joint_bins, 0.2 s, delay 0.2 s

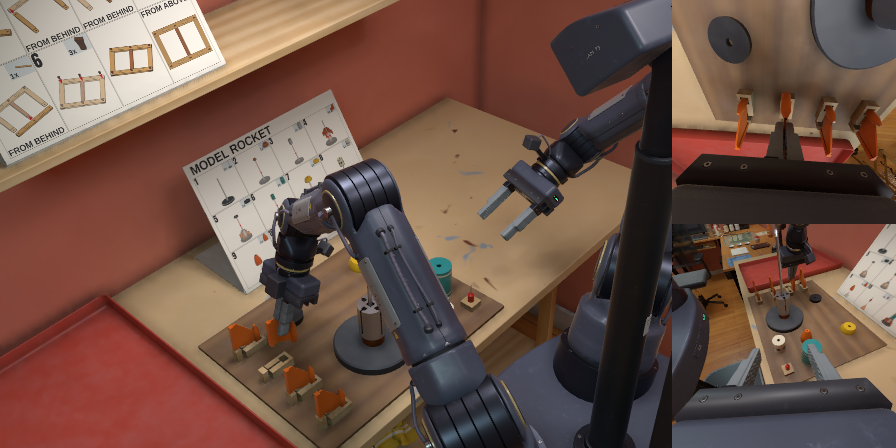R joints 67 20 33 116 32 59 50, 374 -256 199, 26 80 -53, 95 -31 0, 66. L joints -27 58 -21 77 -26 60 121, 553 147 101, 0 36 -93, -100 -1 -1, 2. Torso joints 538. Base. Camera -367 759 1167, 61 -51 -61, -69 -72 -8

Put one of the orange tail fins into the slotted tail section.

128 128 128 128 128 128 128 154 119 138 132 106 135 143 133 1 128 128 128 128
